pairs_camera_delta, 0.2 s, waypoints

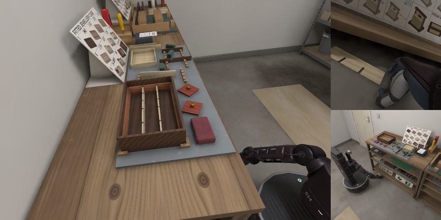R 282 613 1248, 0 92 39, -97 -9 21, 31, tips 13 9 91, 13 69 91, 5 37 62, -8 34 56, -18 33 50. Base. Camera 1319, -7 -73 -68

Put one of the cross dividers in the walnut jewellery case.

position x=-3 y=+4 z=-3 rotation rx=-0.2 ry=+0.4 rz=+0.1 grip=+1 thumb thumb_x=+0 thumb_y=+0 thumb_z=+0 index index_x=+0 index_y=+0 index_z=+0 middle middle_x=+0 middle_y=+0 middle_z=+0 ring ring_x=+0 ring_y=+0 ring_z=+0 little little_x=+0 little_y=+0 little_z=+0 | base forward=+0 left=+0 turn_left=+0.0
